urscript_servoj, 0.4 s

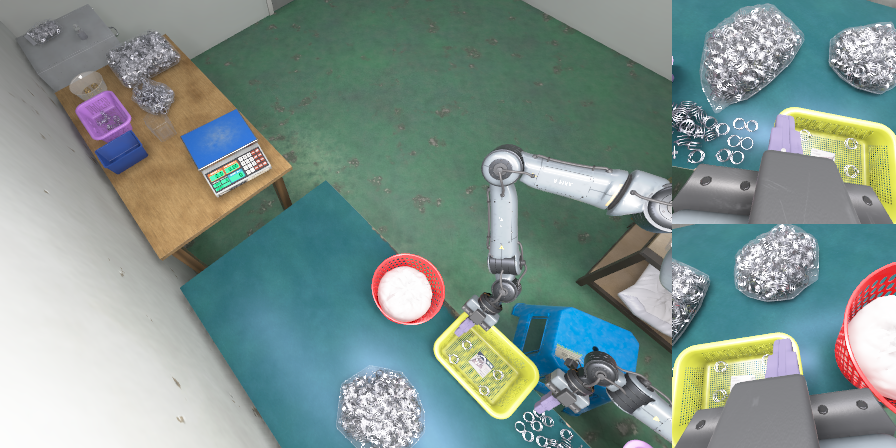R joints 58 74 -115 120 16 -44 84, 431 -329 228, 71 2 -71, 2 -100 0, 0. L joints 48 16 -103 103 11 -88 92, 422 -38 228, 71 2 -71, 2 -100 0, 0. Torso joints 571. Base. Camera 776 -441 1377, -24 -35 -91, -75 66 -5
servoj([1.0087, 1.2902, -2.0080, 2.0995, 0.2814, -0.7704, 1.4728]) # right
rq_move(255) # right
servoj([0.8362, 0.2814, -1.7919, 1.8025, 0.1861, -1.5336, 1.6142]) # left
rq_move(255) # left
set_torso([0.571])
set_base([0.000, 0.000, 0.0000])

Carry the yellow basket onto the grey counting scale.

servoj([0.8929, 1.2799, -2.0676, 2.1071, 0.5242, -0.7635, 1.3238]) # right
rq_move(146) # right
servoj([0.8753, 0.2406, -1.9580, 1.8101, 0.2369, -1.5643, 1.7198]) # left
rq_move(141) # left
